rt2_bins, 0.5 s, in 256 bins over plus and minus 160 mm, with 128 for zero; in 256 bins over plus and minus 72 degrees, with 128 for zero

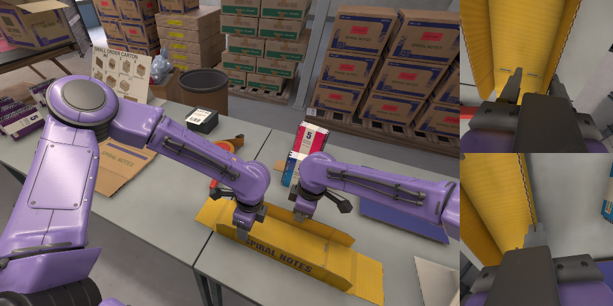R 527 3 59, 0 0 -100, 100 1 0, 2. L 426 131 61, 1 0 -100, -100 -2 -1, 52. Base. Head 26 43. Camera 124 37 637, 66 32 -68, 44 -90 0

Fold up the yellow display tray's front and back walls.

0 128 128 128 128 128 128 255 119 128 126 128 128 128 115 128 128 128 128 128
